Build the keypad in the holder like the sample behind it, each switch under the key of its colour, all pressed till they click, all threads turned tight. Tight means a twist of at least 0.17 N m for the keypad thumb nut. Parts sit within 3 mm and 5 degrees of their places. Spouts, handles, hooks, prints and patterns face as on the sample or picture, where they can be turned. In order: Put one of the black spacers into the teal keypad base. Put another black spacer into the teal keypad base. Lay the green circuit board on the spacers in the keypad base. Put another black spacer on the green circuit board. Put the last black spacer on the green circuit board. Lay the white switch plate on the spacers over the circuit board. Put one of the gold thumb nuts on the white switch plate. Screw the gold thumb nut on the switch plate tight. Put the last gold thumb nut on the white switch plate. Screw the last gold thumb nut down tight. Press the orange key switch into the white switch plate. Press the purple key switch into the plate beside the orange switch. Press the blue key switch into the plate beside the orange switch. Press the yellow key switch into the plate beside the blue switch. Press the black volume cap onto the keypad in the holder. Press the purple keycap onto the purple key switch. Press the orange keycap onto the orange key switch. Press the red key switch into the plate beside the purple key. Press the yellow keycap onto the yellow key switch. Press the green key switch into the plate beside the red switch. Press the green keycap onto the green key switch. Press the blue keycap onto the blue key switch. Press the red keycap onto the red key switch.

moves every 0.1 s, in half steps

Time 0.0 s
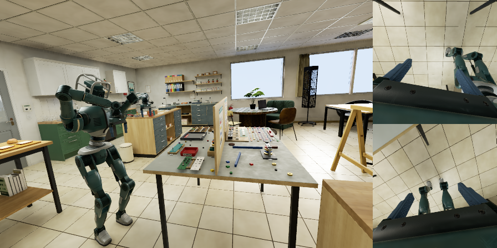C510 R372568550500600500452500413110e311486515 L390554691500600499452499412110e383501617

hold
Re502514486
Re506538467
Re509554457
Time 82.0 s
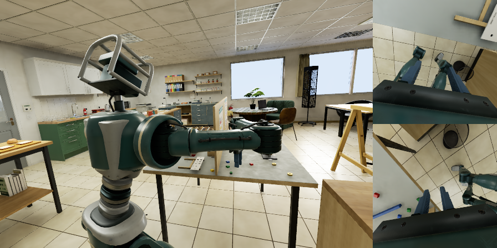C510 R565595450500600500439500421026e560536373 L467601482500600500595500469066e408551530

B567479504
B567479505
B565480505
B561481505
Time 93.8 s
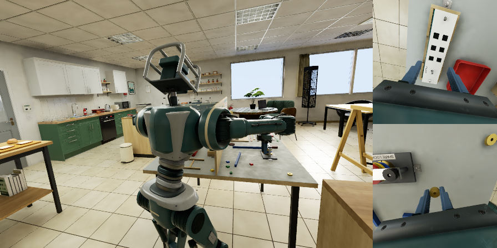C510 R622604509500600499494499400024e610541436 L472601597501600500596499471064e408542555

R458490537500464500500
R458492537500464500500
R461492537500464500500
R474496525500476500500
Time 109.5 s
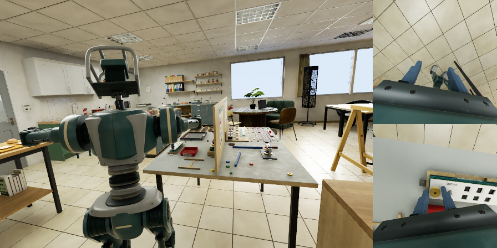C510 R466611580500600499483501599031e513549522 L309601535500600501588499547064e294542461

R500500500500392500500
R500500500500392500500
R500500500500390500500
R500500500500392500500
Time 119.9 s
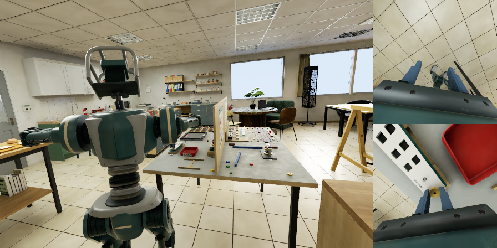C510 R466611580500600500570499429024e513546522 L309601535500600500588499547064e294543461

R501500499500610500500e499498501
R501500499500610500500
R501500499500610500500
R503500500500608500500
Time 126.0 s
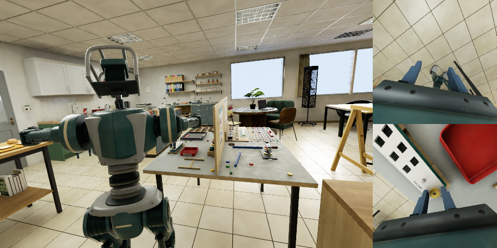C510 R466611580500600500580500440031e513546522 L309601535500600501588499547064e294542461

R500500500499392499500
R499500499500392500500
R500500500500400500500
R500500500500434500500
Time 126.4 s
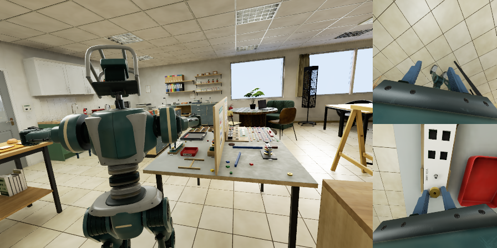C510 R466611580501600500599499511031e513546522 L309601535500600501588499547064e294542461

R500500500
hold
hold
R500500500500506500485
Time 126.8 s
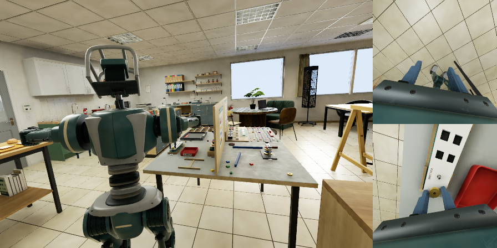C510 R466611580500600500598500522031e513546522 L309601535500600501588499547064e294542461

R500500500500518500500
R500500500500552500500
R500500500500586500500
R500500500500604500500
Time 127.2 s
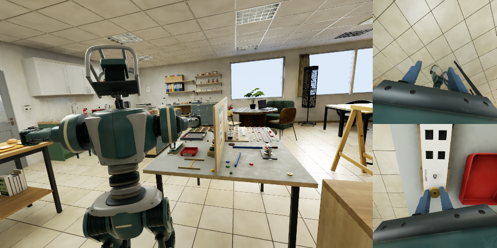C510 R466611580500600500599500487024e513546522 L309601535500600501588499547064e294542461

R500500500500606500500e499498501
R501500501500608500490
R501502501500608500500
R501502501500608500500
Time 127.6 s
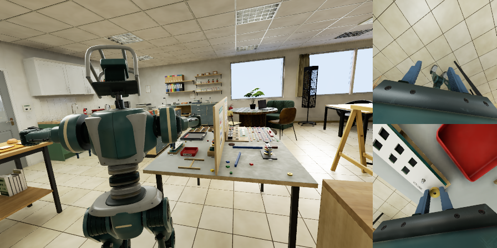C510 R466611580500600500569499428024e512546522 L309601535500600501588499547064e294542461

R501502499500608500500
R501502499500608500500
R501502499500608500500
R501502499500608500500
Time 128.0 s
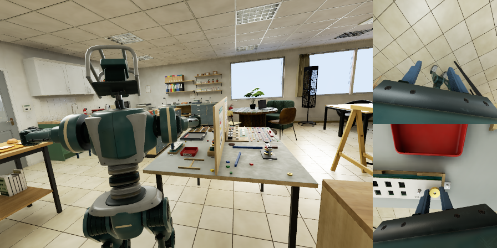C510 R466611580500600500490500401024e512547522 L309601535500600501588499547064e294542461

R501502499500608500500
R501502499500608500500e503496500
R501502499500610500500
R501502499500608500500
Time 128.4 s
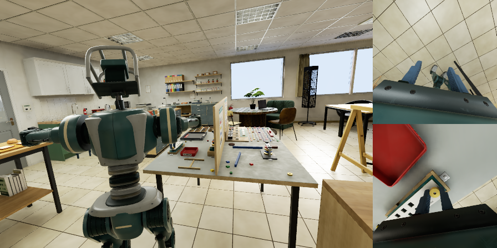C510 R466611580500600500422500437024e513547522 L309601535500600500588499547064e294542461

R501502499500608500500
R501502499500608500500
R501502499500610500500
R501502499500608500500
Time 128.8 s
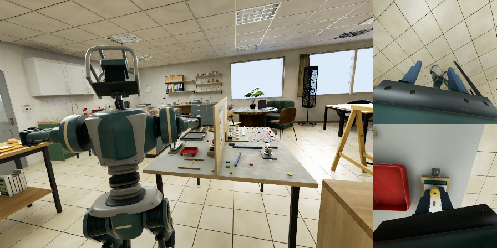C510 R466611580500600500400500510024e513547522 L309601535500600501588499547064e294542461

R501502499499608501500
R501502499499608501500
R501502499500608500500
R501502499500608500500
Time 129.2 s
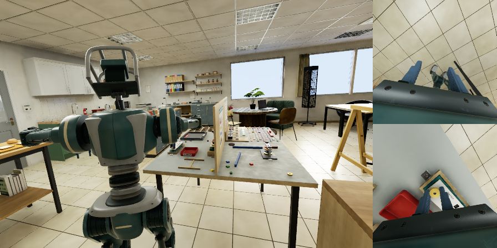C510 R466612580500600500435500576024e513548522 L309601535500600501588499547064e294542461

R500502500500610500500
R500502500499608501500
R500502500500608500500
R500502500500608500500
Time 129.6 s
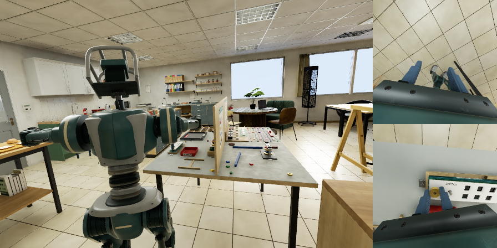C510 R466612580501600500508500600024e513550522 L309601535500600501588499547064e294542461

R500502500500602500500
R500502500500566500500
R500502500500526500500
hold
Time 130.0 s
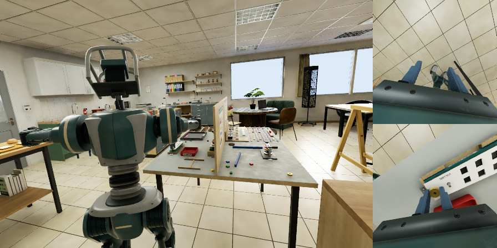C510 R466612580501600500553500585024e512550522 L309601535500600501588499547064e294542461

hold
R500502500500494500510
R500502500500484500507
R500500500500448500500
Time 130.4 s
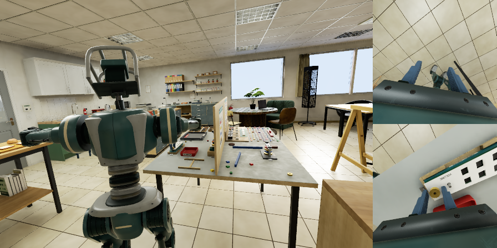C510 R466612580501600500549500587034e512550522 L309601535500600501588499547064e294542461

R500498500500414500500
R500498500500396500500
R500500500500394500500
R500500500500392500500e501488501
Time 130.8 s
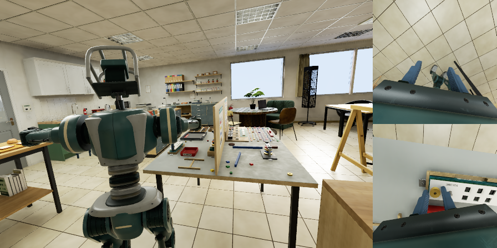C510 R466612580501600500484500599031e513550522 L309601535500600501588499547064e294542461

R500500500500392500500
R500498500500392500500
R500500500500392500500
R499500501500392500500
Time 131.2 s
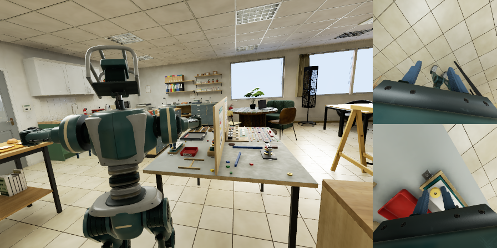C510 R466612580501600500426500567031e513548522 L309601535500600501588499547064e294542461

R500500500500390500500
R500500500500392500500
R500500500500392500500
R500500500500392500500
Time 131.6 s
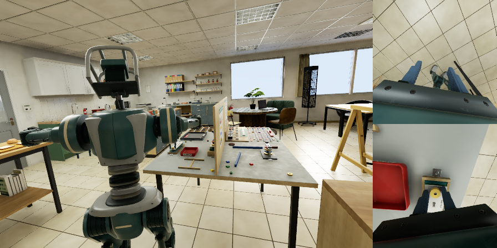C510 R466612580500600500401500485031e513547522 L309601535500600501588499547064e294542461

R500500500500394500500
R500500500500392500500
R500500500500394500500
R500500500500392500500
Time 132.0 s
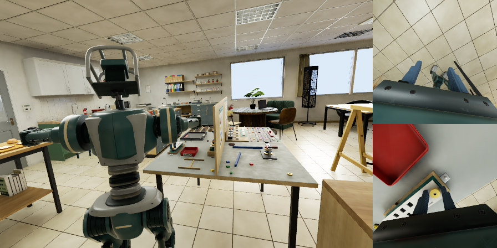C510 R466612580500600500439500421031e513547522 L309601535500600501588499547064e294542461

R500500500500390500500
R500500500500392500500
R500500500500398500500
R500500500500434500500
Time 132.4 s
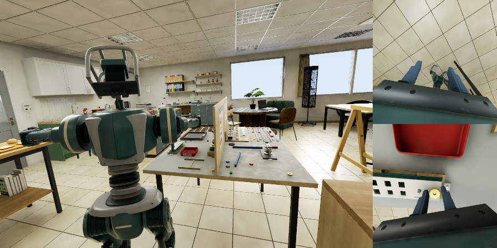C510 R466612580500600500503500400031e513547522 L309601535500600501588499547064e294542461

hold
hold
hold
R500500500500506500485
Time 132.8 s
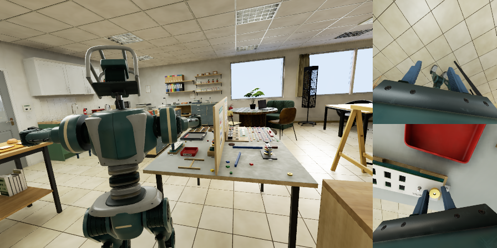C510 R466612580500600500522500402031e513547522 L309601535500600501588499547064e294542461

R500500500500516500500
R500500500500550500500
R500500500500584500500
R500500500500600500500
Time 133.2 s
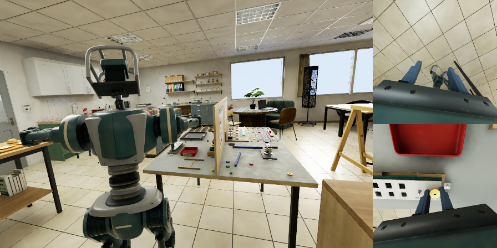C510 R466612580500600500489500401024e513547522 L309601535500600501588499547064e294542461

R500500500500604500500e497498503
R500500500500604500500
R500500500500606500500
R500500500500606500500
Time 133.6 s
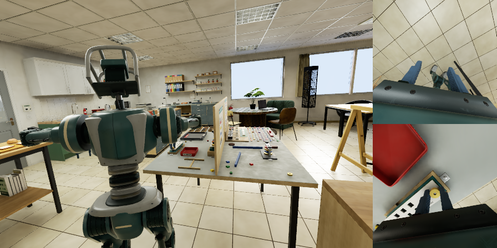C510 R466612580500600500424500436024e513547522 L309601535500600501588499547064e294542461

R500500500500604500500
R500500500500604500500
R500500500500606500500
R501500501500606500500
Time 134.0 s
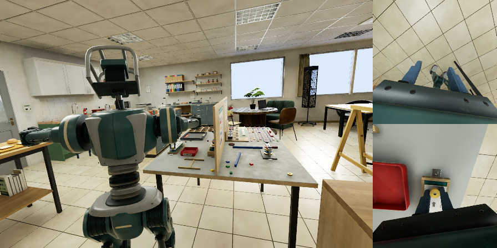C510 R466612580501600500400501505024e513548522 L309601535500600501588499547064e294542461

R501500501500606500500
R501500501500606500500
R500500500500604500500
R501500499500604500500
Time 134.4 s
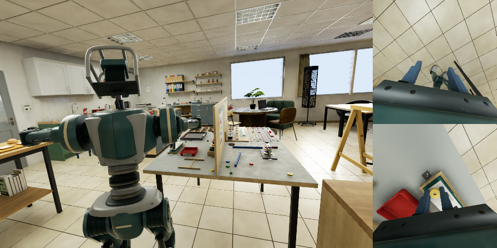C510 R466612580500600500425501566024e512549522 L309601535500600501588499547064e294542461

R501500499500598500500e504494498
R501500499500564500500
hold
R501500499500504500490
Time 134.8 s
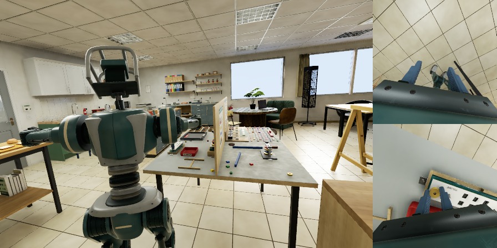C510 R466612580500600500471500596024e513548522 L309601535500600500588499547064e294542461

hold
hold
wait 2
R500500500500524500500
R500500500500550500500
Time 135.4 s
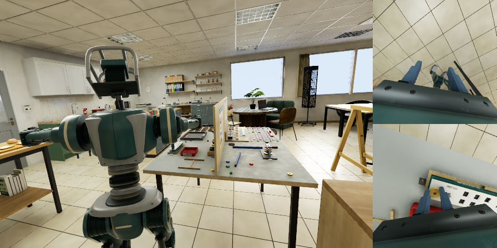C510 R466612580500600500483500598023e513548522 L309601535500600501588499547064e294542461

R500500500500562500500
R500500500500558500500
R500500500500538500500
hold
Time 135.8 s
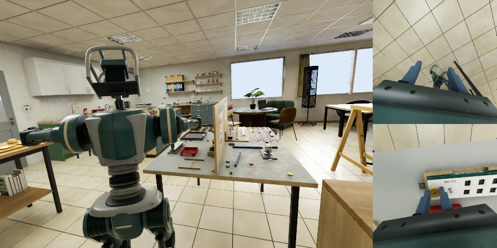C510 R466612580501600500515500599023e513549522 L309601535500600501588499547064e294542461

hold
hold
R500500500500518500500
R500500500500534500500
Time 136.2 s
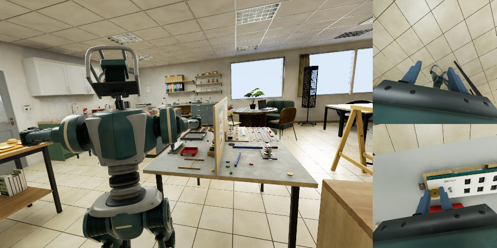C510 R466612580501600500523500597023e513549522 L309601535500600501588499547064e294542461

R500498500500528500500
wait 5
R500498500500502500500
hold
hold
R501498501500502500512
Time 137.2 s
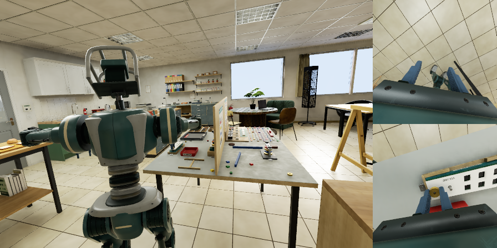C510 R466612580501600500530500595023e513549522 L309601535500600501588499547064e294542461

hold
hold
hold
R499494499
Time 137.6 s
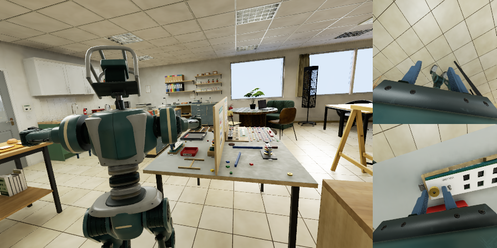C510 R466611580500600500531500595035e513549522 L309601535500600501588499547064e294542461

R500482497
R501464499
R507450498
R507454498
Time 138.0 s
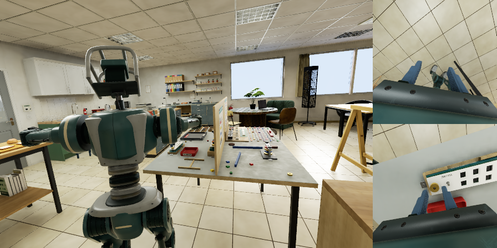C510 R467605580501600500531500595035e514546522 L309601535500600501588499547064e294542461

R504476498
hold
hold
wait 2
R500502500
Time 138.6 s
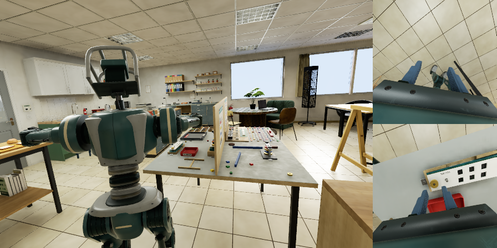C510 R467602580500600500531500595035e514545522 L309601535500600501588499547064e294542461

hold
R500502500
hold
hold
B497501500
